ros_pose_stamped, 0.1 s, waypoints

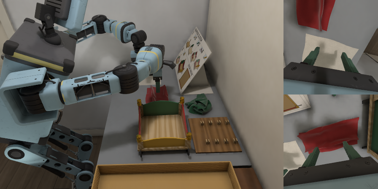R 593 15 862, 0 0 -100, -22 -97 0, 76. L 543 222 868, -1 0 -100, -98 21 0, 70. Base. Camera 351 -964 1527, 12 81 -58, 98 -20 -7
right_pose: {position: {x: 0.5932, y: 0.0147, z: 0.8625}, orientation: {x: 0.994, y: -0.112, z: -0.001, w: 0.001}}
right_gripper: {position: 0.0759}
left_pose: {position: {x: 0.5425, y: 0.2217, z: 0.8683}, orientation: {x: 0.627, y: -0.779, z: 0.000, w: 0.003}}
left_gripper: {position: 0.0698}
base: {forward: 0.0000, left: 0.0000, turn_left: 0.000}

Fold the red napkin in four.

right_pose: {position: {x: 0.5918, y: -0.0083, z: 0.8514}, orientation: {x: 0.994, y: -0.112, z: -0.002, w: 0.002}}
left_pose: {position: {x: 0.5643, y: 0.1955, z: 0.8596}, orientation: {x: 0.626, y: -0.779, z: 0.001, w: 0.000}}
left_gripper: {position: 0.0386}
base: {forward: 0.0002, left: 0.0000, turn_left: 0.000}
